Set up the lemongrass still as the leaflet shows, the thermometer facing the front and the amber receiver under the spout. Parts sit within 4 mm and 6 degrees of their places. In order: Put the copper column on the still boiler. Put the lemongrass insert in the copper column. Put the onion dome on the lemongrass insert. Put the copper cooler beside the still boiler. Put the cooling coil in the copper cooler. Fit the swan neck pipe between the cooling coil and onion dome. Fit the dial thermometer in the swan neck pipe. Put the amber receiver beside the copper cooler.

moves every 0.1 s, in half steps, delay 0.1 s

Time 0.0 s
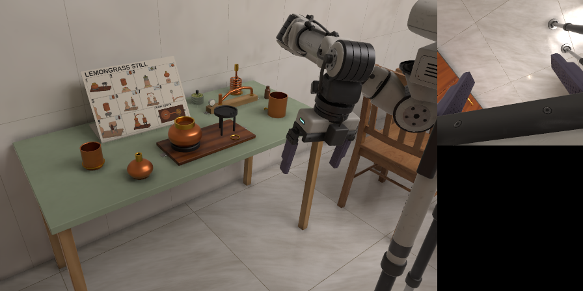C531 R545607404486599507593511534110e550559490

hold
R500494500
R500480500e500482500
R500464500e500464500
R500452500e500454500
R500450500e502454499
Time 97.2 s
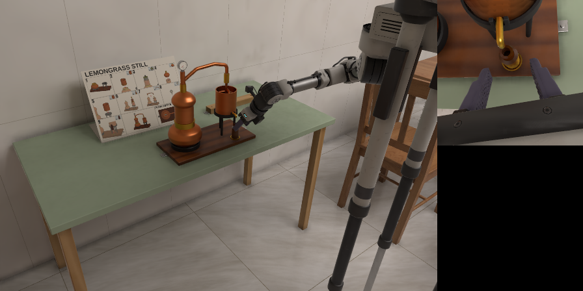C531 R522672574458581541570500572055e629616588

R522456479
R511476488
hold
hold
hold
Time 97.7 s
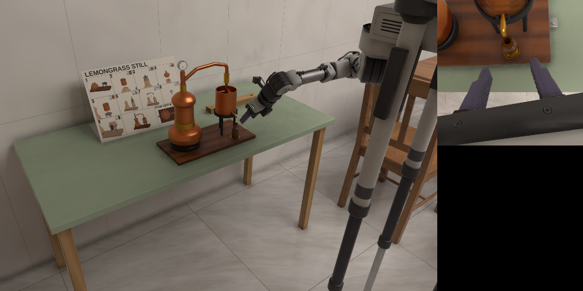C531 R527662570458581541570500572055e632612589

hold
hold
hold
hold
hold
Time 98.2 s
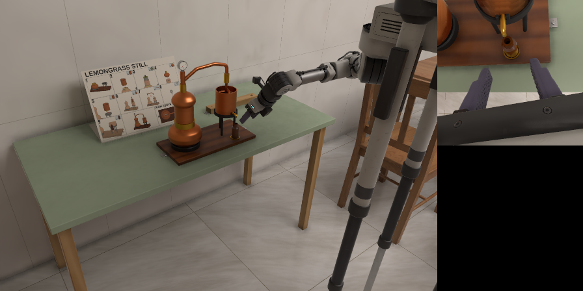C531 R527663570458581541570500572055e632612589

hold
hold
hold
hold
hold
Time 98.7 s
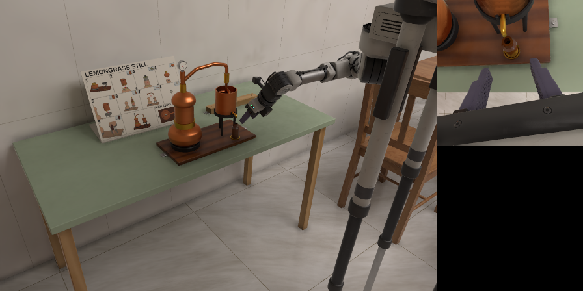C531 R527663570458581541570500572055e632612589

done
